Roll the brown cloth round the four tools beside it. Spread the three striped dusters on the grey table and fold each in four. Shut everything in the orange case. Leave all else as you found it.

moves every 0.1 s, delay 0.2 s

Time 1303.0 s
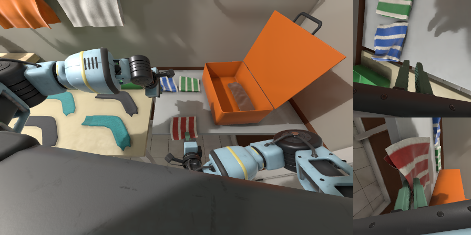C557 R512625308494543590497410543008e587580277 L479603358515587548501548412013e400546306 E509557

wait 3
R500498500499500500500
R500497501
R501494502498500500500
R500492503498500500500
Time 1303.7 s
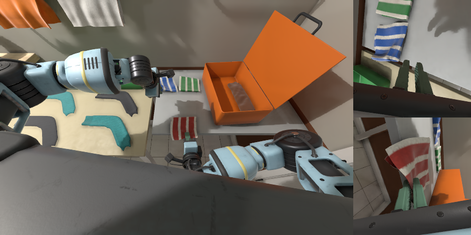C557 R512624308494543590497410543007e587580277 L479603358515587548501548412013e400546306 E509557

R500490504497500500500
R500488505497500500500
R500487506496500500500
R500486507495500500500
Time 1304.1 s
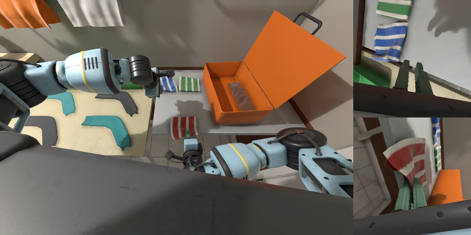C557 R512621309494547588496412547006e589577278 L479603358515587548501548412013e400546306 E509557

R501486508495500500500e503486507
R501486508495500500500
R500486507495500500500
R500486507495500500500
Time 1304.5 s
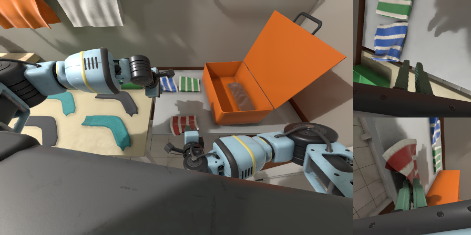C557 R513614312494552585496415552006e590572281 L479603358515587548501548412013e400546306 E509557

R501485509494500499500
R501486510494500499500
R501486511494500500500
R501487511494500500500
